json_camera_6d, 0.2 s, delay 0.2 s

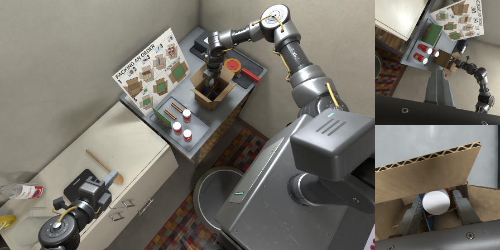R 135 -256 1090, 2 36 93, 66 -70 25, 52. L -239 160 607, 24 -46 86, 17 -85 -50, 0. Base. Camera 1036, -2 -36 -93
{"right": {"position": [0.135, -0.256, 1.090], "rotation": [-0.749, -0.614, 0.251, 0.663, -0.704, 0.255], "gripper": 0.052}, "left": {"position": [-0.239, 0.160, 0.607], "rotation": [-0.954, -0.271, 0.126, 0.174, -0.847, -0.503], "gripper": 0.000}, "base": [0.000, 0.000, 0.000]}

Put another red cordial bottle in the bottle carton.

{"right": {"position": [0.134, -0.269, 1.052], "rotation": [-0.749, -0.614, 0.250, 0.663, -0.704, 0.255], "gripper": 0.052}, "left": {"position": [-0.239, 0.161, 0.607], "rotation": [-0.954, -0.271, 0.126, 0.174, -0.847, -0.503], "gripper": 0.000}, "base": [0.000, 0.000, 0.000]}
